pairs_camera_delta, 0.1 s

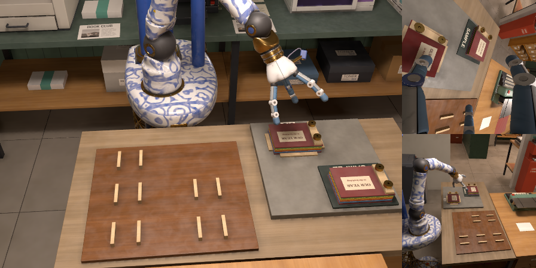R 276 -81 1253, 48 85 21, -9 29 -95, 142, tips 0 -82 147, 71 41 147, -71 41 147. Base. Camera 995, 0 -75 -66

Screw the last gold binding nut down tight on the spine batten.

done
